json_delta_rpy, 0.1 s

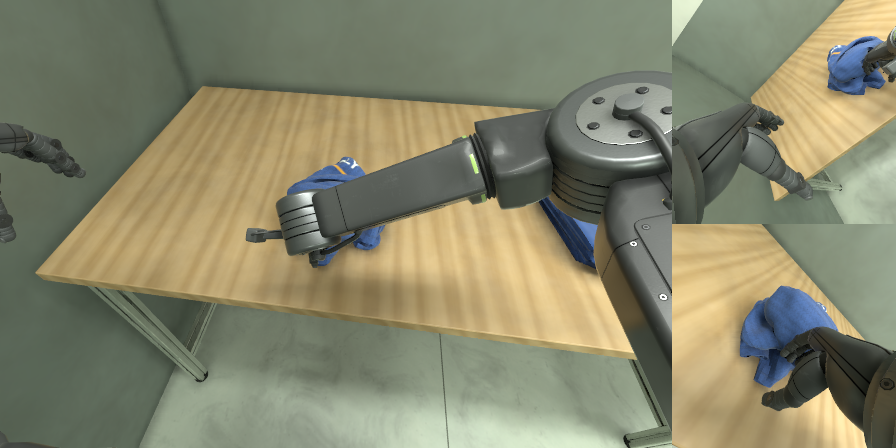R 472 98 58, 0 0 -100, 100 1 0, 55, tips 13 6 105, 17 73 105, 3 73 105, -10 74 102, -23 75 92. L 329 370 277, 0 0 -100, -100 0 0, 81, tips 13 10 103, 18 -89 104, 3 -89 105, -11 -90 102, -24 -88 86. Base. Head 9 49. Camera 130 14 521, 65 10 -75, 15 -99 0

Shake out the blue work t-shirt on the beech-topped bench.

{"right": {"position": {"x": 0.5, "y": 0.1, "z": -2.0}}}
